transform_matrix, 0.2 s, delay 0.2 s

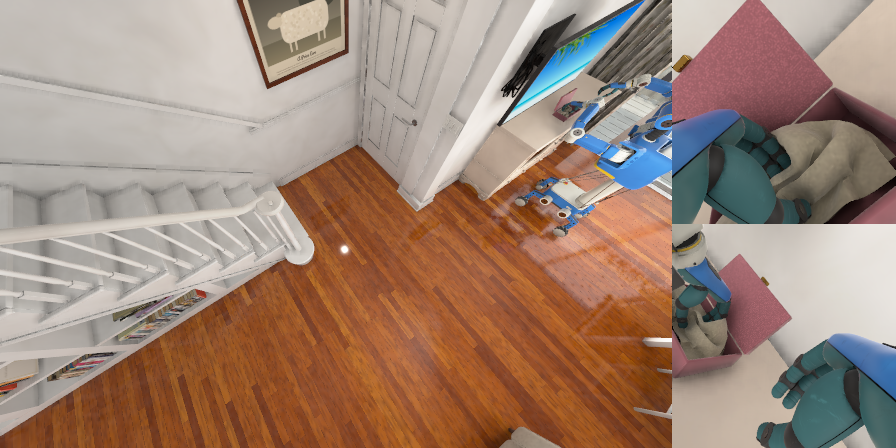R 541 -262 493, 24 10 -97, 88 39 26, 27, tips 15 26 124, 21 68 125, 4 67 125. L 630 -41 381, 17 -1 -99, -98 4 -17, 31, tips 15 -25 124, 21 -74 124, 4 -69 125. Base. Camera 300 2715 1930, 38 -21 -90, -57 -82 -5
right matrix: -0.400 0.884 0.241 0.541 0.917 0.387 0.102 -0.262 -0.003 0.262 -0.965 0.493; gripper: 0.027; thumb: 0.015 0.026 0.124; index: 0.021 0.068 0.125; middle: 0.004 0.067 0.125
left matrix: -0.045 -0.985 0.169 0.630 -0.999 0.044 -0.008 -0.041 0.001 -0.169 -0.986 0.381; gripper: 0.031; thumb: 0.015 -0.025 0.124; index: 0.021 -0.074 0.124; middle: 0.004 -0.069 0.125
base: 0.000 0.000 0.000

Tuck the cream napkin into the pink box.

right thumb: 0.015 0.025 0.124; index: 0.022 0.068 0.125; middle: 0.004 0.067 0.124
left matrix: -0.045 -0.985 0.169 0.630 -0.999 0.044 -0.008 -0.039 0.001 -0.169 -0.986 0.425; gripper: 0.009; thumb: 0.017 -0.046 0.119; index: 0.021 -0.064 0.123; middle: 0.004 -0.065 0.123
